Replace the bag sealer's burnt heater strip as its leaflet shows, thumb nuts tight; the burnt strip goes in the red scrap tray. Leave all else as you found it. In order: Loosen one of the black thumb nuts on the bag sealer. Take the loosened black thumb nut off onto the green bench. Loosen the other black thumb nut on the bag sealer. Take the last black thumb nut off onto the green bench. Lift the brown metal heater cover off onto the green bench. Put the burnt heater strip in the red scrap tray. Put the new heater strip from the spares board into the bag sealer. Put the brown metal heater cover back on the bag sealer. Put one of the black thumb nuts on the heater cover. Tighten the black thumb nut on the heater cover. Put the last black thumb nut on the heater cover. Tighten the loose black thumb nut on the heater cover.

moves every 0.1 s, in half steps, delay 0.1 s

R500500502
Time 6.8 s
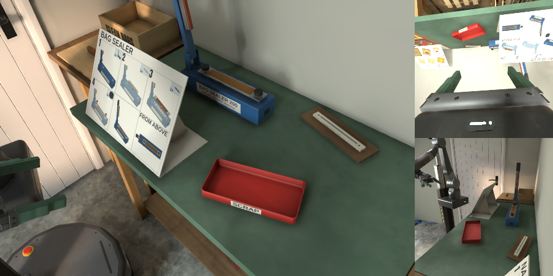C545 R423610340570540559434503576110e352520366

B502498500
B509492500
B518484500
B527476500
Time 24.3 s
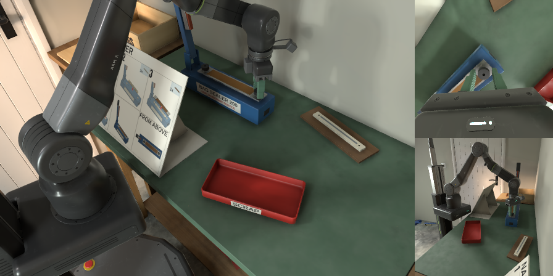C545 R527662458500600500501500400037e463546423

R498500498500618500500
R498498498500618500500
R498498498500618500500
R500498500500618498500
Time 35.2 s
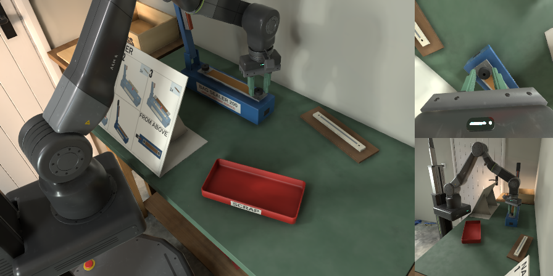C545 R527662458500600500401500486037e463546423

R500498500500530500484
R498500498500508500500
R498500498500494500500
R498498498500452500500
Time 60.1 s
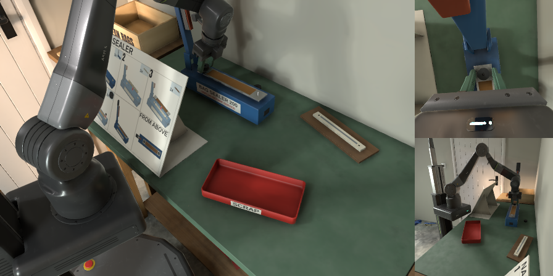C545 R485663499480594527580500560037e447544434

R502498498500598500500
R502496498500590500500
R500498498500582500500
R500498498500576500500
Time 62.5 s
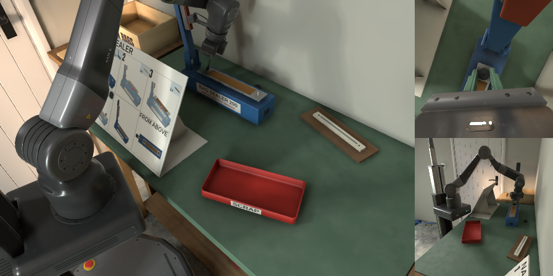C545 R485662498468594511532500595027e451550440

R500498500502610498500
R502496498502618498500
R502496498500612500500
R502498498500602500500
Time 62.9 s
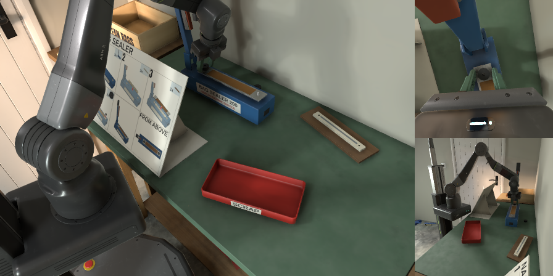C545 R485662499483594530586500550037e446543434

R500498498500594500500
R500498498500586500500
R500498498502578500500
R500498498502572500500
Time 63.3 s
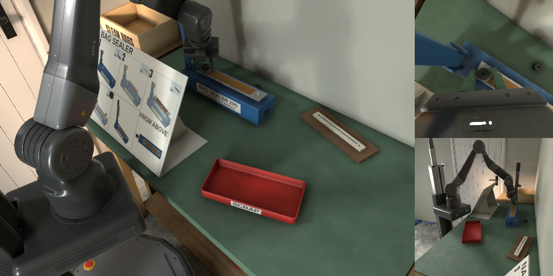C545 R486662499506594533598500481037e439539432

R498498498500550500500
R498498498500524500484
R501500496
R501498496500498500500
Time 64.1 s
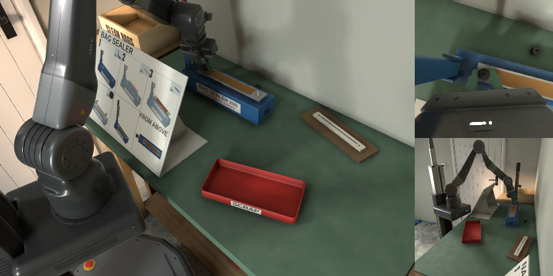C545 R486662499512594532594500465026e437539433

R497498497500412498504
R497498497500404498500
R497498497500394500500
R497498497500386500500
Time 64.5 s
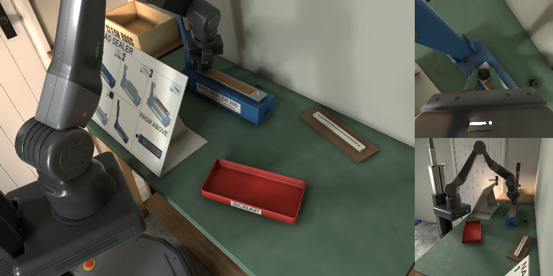C545 R485662499490594532596500529026e444541433

R499498496502382498500
R499498496502396500500
R500498498502436500500
R500498498502474498510
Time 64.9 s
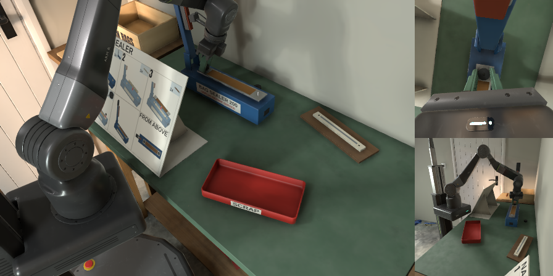C545 R485662498469594514543501590026e451549438

hold
R498498498500512500500
R500498500500558500500
R500498500500600500500
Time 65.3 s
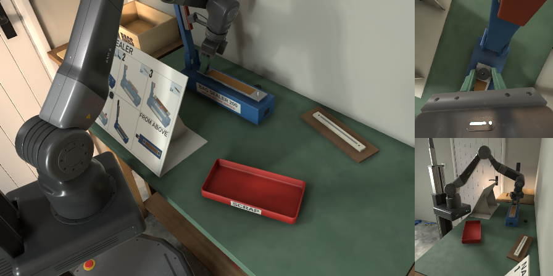C545 R485662499468594512536500593036e451550439

R500496498502616500500
R502498498500614500500
R502498498500606500500
R500498500500598500500
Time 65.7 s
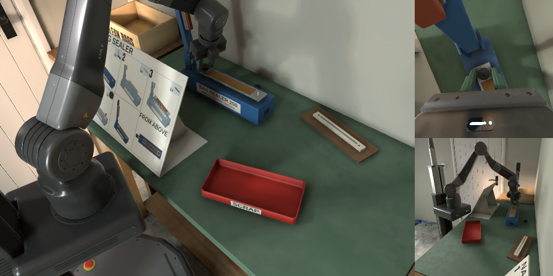C545 R485662499486594531592500539036e445542433

R500498498500590500500
R500498498500582498500
R502498498500576498500
R500498498502558500500
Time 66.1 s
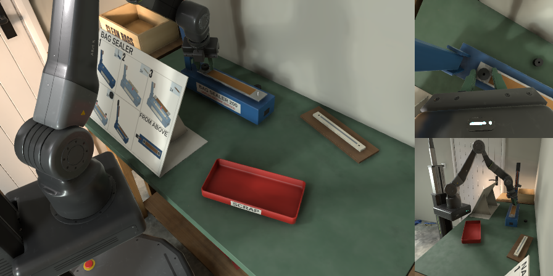C545 R486662499509594533596500473036e438539433

R498498498502532500500
R499498496500514500484
hold
R501500496500502500500
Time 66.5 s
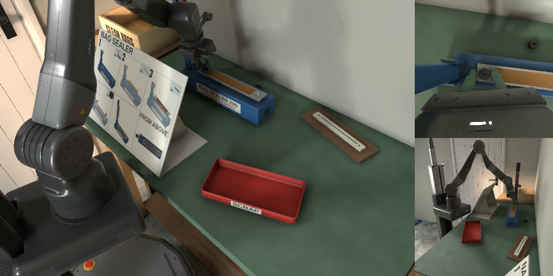C545 R486662499518594529585500447036e435539434

hold
hold
hold
hold
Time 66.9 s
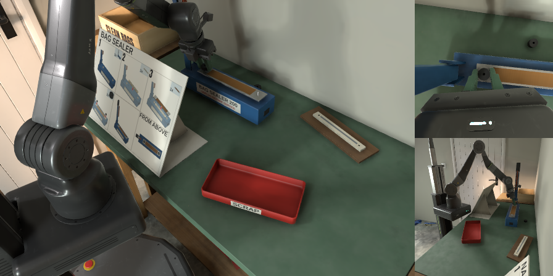C545 R486662499519594529584500446027e435539434

R498496498500500500493
R498496498500500500504
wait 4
R498494498
hold
hold
R498494498500468500500
R497494497500438500500
R497494497500428500500
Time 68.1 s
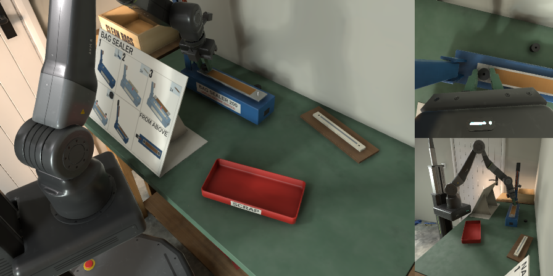C545 R486662499513594531592500460027e436539433

R497494497500420500500
R497494497500414498500
R497494497502406498500
R497494497502396500500
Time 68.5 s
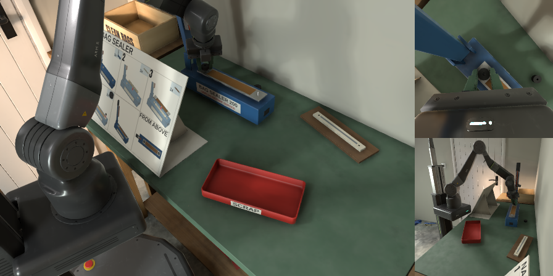C545 R485662499493594533598500520027e442540432

R497494495500386500500
R497494495500382498500
R497496495502396498500
R498496498502438500500
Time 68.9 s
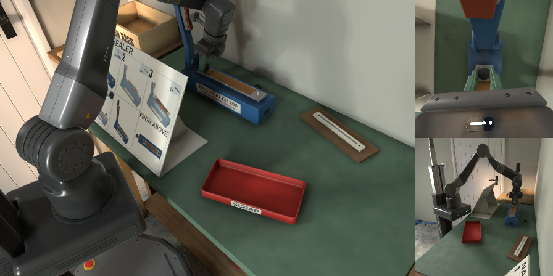C545 R485662498471594516550501586027e449547437

R498496498502476500510
R498496498502492500500
R500496498500512500500
R500498498500560500500
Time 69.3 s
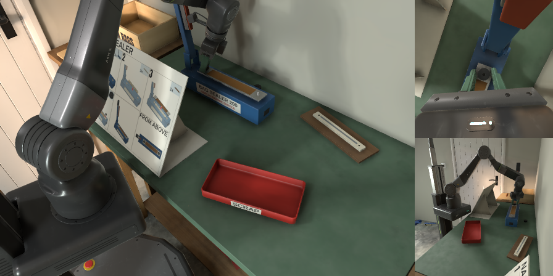C545 R485662499468594512533500594036e451550439

R500500498500600500500
R500498498500616500500
R502498498500616500500
R502498498500606500500
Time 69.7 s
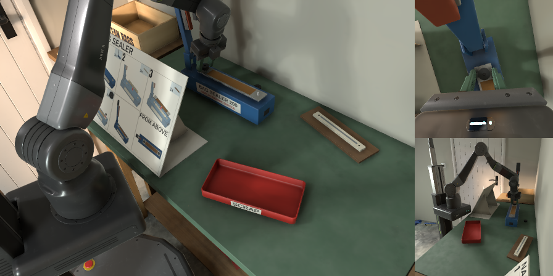C545 R485662499483594530587500548036e447543434

R500498498500598500500
R500498498500590500500
R500498498500582498500
R502498498500576498500
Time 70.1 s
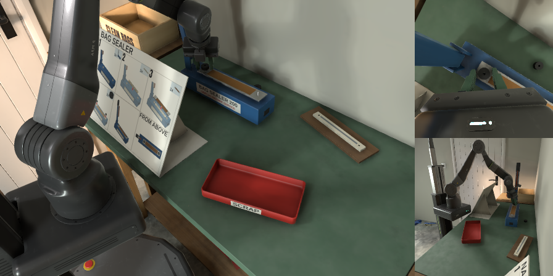C545 R485662499507594533598500479036e439539432

R500498498502558500500
R498498498502532500484
R499498496500512500500
hold
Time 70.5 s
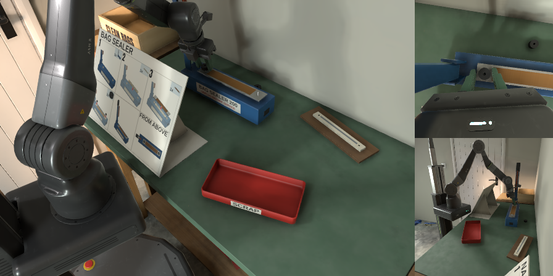C545 R486662499518594529585500447036e435538433

R500498498500482500500
R498498500500450500500
R498498500500430500500
R498498500500420500493
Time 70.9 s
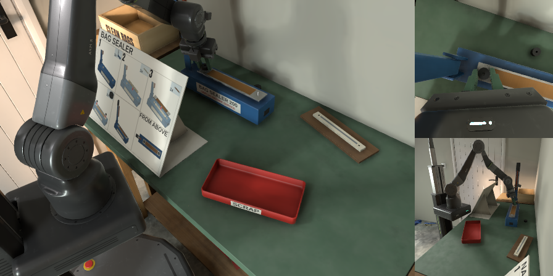C545 R486662499511594532595500468027e437538433

R496498499500414500500
R497498497500410500500
R497498497500398500500
R497498497500386500500
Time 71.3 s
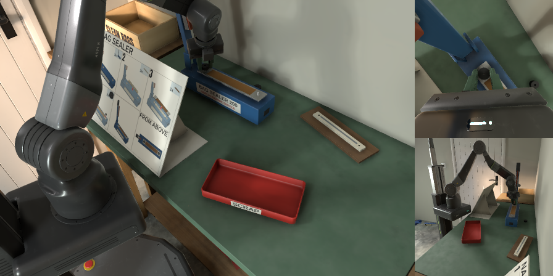C545 R485662499489594532595500532027e443540432

R497498497502382500500
R497498497502388500500
R497498497502424500500
R498498498502466500510
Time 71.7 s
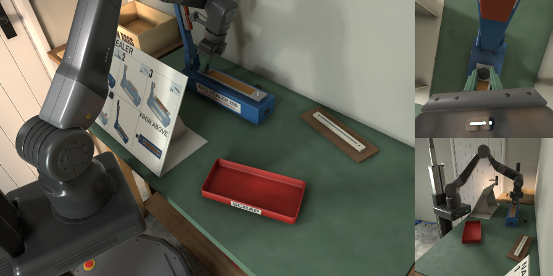C545 R485662498469594513540501592027e450548438

R498498500502490500500
R498498500502502500500
R498498500502544498500
R500498500500590498500
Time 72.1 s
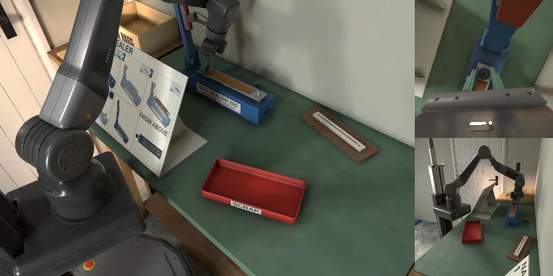C545 R485662499468594512537500593037e451550439

R502496498500614500500
R502498498502618500500
R502498498502610500500
R500498498500600500500
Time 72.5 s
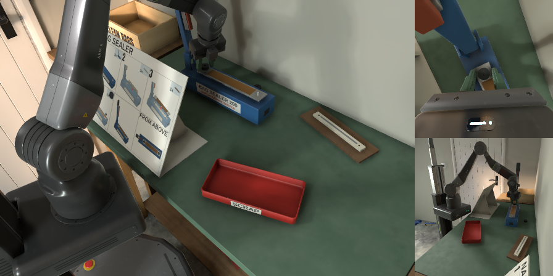C545 R485662499488594532594500535037e446542433

R500498498500592500500
R500498500500584500500
R500498498500578500500
R500498498500566500500
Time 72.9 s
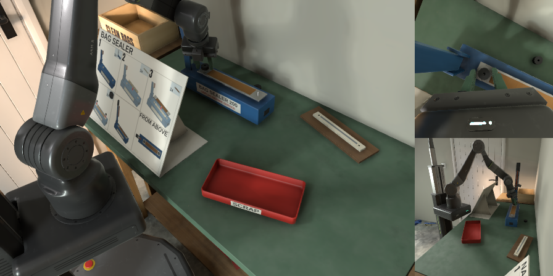C545 R486662499510594532595500469037e438538432

R500498498502540498500
R500500498502516498484
R501500496500506500500
R499498496500490500500
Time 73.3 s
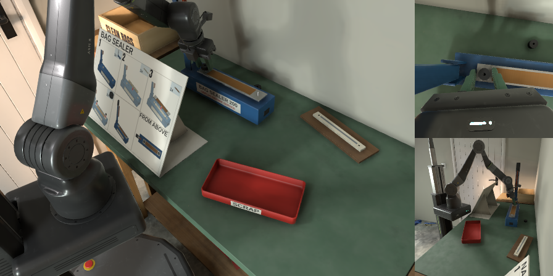C545 R486662499519594529584500446037e435538434

R498498498500458500500
R497496497500434500500
R497498497500424500500
R497498497500416500493
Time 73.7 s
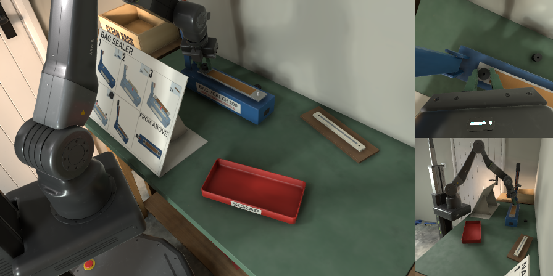C545 R486662499508594533597500478026e438538432

R497498497500410500504
R497498497500402500500
R497498497500390500500
R497498495500384500500
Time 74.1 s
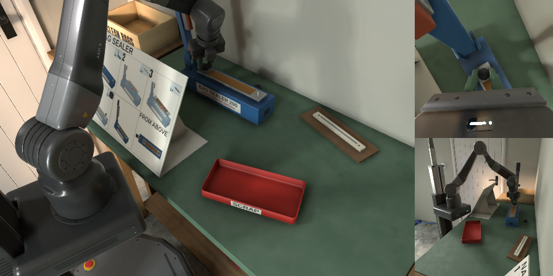C545 R485662499484594530589500546026e445541433

R497498495500382500500
R499496496500410500500
R498496498502454498511
R500498498502486498500
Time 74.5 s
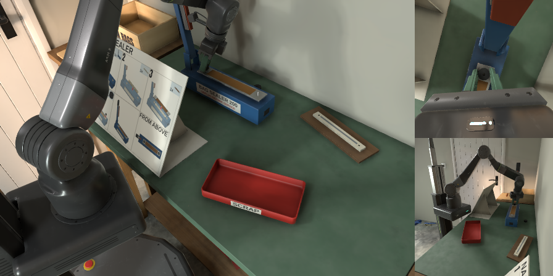C545 R485662498468594512535500594036e451549439

hold
R500500498500530500500
R500498500500578500500
R500496500500608500500
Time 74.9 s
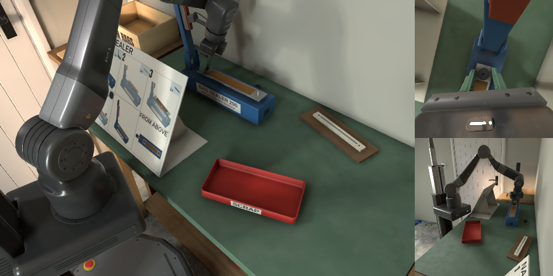C545 R485662499470594516548500588037e450549438

R500496498500618500500
R500498498500612500500
R502498498500602500500
R502498498502594500500
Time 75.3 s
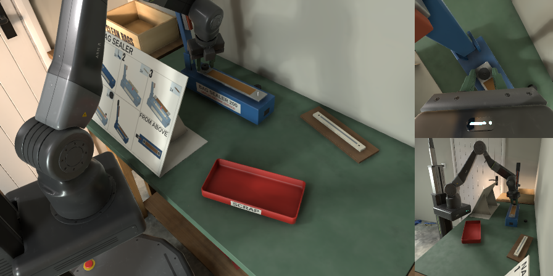C545 R485662499492594533597500523037e444541432

R500498498502586500500
R500496498500578500500
R500498498500572500500
R498500498500550500500
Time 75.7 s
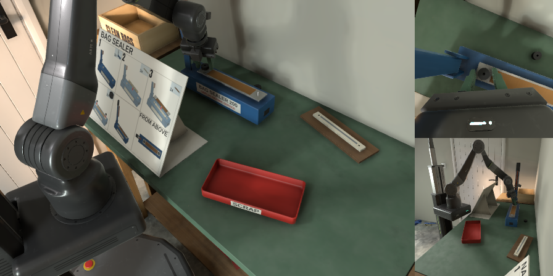C545 R486662499513594531592500462037e437538432

R498498498500524500484
R501498496
R501498496500502498500
hold
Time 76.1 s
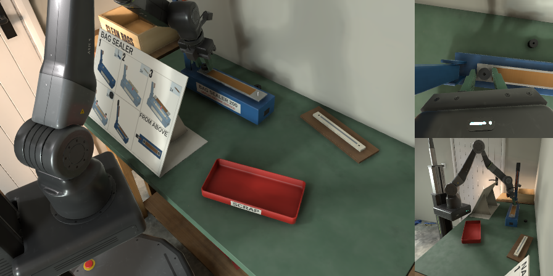C545 R486662499518594529584500446037e435538434

hold
hold
hold
R498498498500500500493
hold
R498498498502500500504
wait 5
R498500498
hold
hold
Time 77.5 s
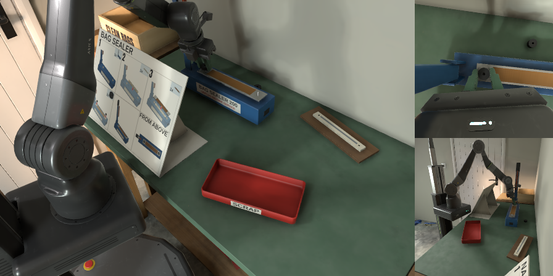C545 R486662499519594529584500446027e435538433

R498500500500470502500
R496500499500438502500
R496500499500426500500
R497500497500420498500
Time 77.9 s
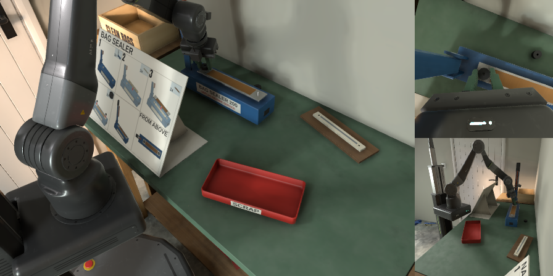C545 R486662499509594533596500473027e437538433

R497500497500414498500
R497500497500408500500
R497500497500396500500
R497500497500386498500
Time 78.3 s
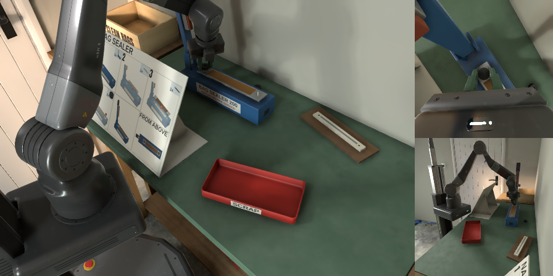C545 R485662499486594532592501538027e444541432

R497500497500382498500
R497500497502394498500
R497500497502436498500
R498500498502476500510
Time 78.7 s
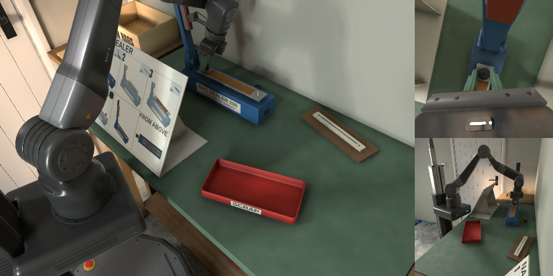C545 R485662498468594512537500593027e450549438

R498500498500494500500
R498500498500512500500
R498500500500558498500
R500500500500600498500
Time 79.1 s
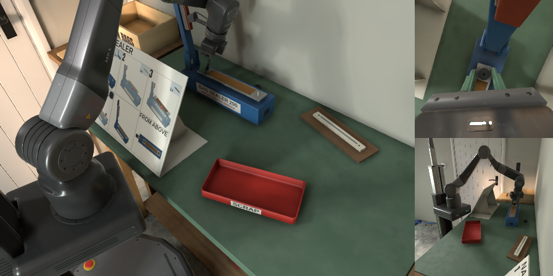C545 R485662498469594514541500591037e451549439

R502496498502616500500
R502496498502616500500
R502498500500606500500
R500498498500598500500
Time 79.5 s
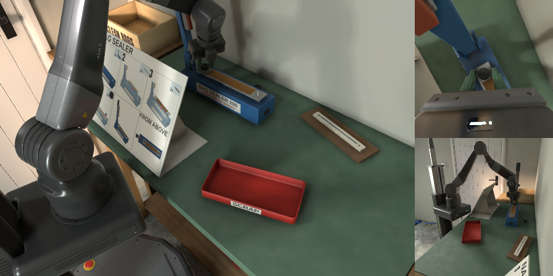C545 R485662499490594533595500530037e445542433

R502498498500590500500
R500498498500580500500
R500498498500574500500
R500498498500560500500
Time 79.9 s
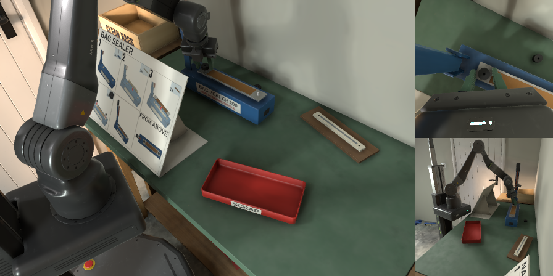C545 R485662499511594532594500467037e438539432

R500498498500534498500
R499500496500514498484
hold
R500498498502484500500
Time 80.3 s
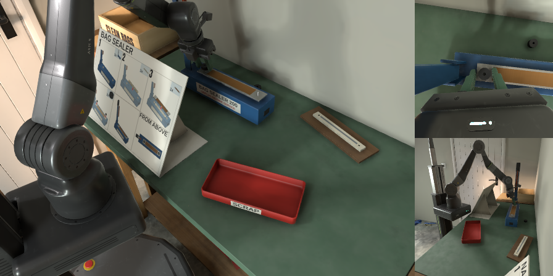C545 R486662499519594528584499446037e435538434

R500498498500454500500
R498496498500434502500
R497498497500424502500
R497498497500416500500
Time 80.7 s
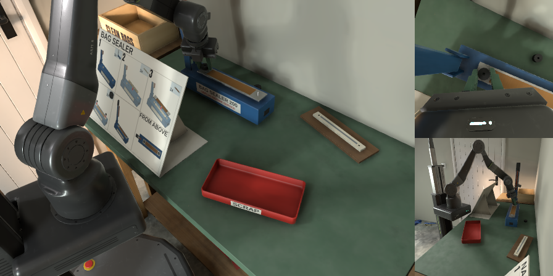C545 R486662499507594533598500479027e438539432

R497498497500410498493
R497498497500400498500
R497498497500390500500
R497498497500384500500
